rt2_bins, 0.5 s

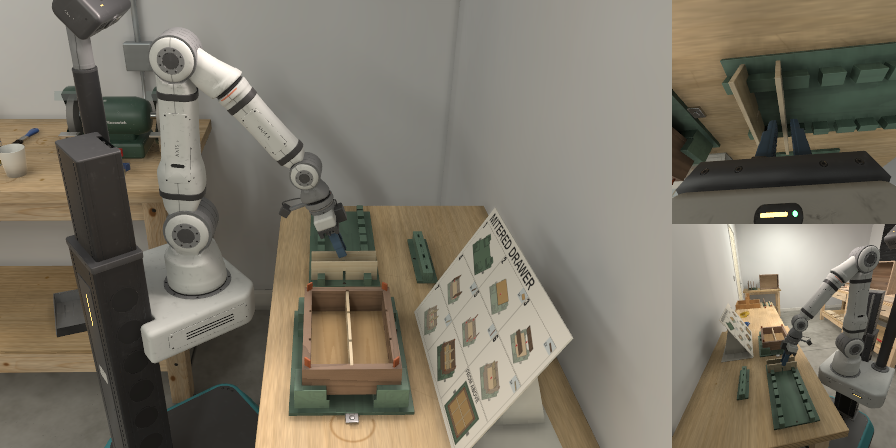R 338 -224 904, 29 -22 -93, 60 80 0, 18. Camera -509 -1266 1717, 55 68 -48, 78 -62 1

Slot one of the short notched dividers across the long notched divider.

0 129 127 122 128 128 128 254
